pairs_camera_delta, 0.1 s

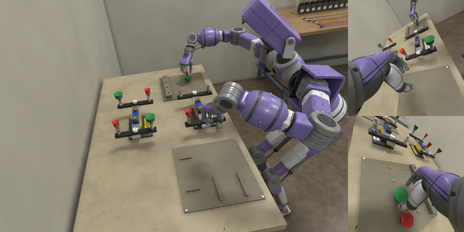R 91 -281 1623, 9 80 60, -53 55 -65, 39, tips 15 10 124, 15 84 125, 7 44 74, -10 41 66. L 157 35 975, 9 80 60, 50 48 -72, 42, tips 15 -18 124, 24 -75 126, 6 -75 125, -10 -40 66. Base. Camera 825, -9 -79 -60

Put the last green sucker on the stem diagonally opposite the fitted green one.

R: position x=+0 y=+7 z=+5 grip=-1 thumb thumb_x=+0 thumb_y=+0 thumb_z=+0 index index_x=+0 index_y=+0 index_z=+0 middle middle_x=+0 middle_y=+0 middle_z=-1 ring ring_x=+0 ring_y=+0 ring_z=-1 | L: position x=+0 y=+0 z=+0 grip=-1 thumb thumb_x=+0 thumb_y=+0 thumb_z=+0 index index_x=+0 index_y=+0 index_z=+0 middle middle_x=+0 middle_y=+0 middle_z=+0 ring ring_x=+0 ring_y=+0 ring_z=+0 | base forward=+0 left=+0 turn_left=+0.0
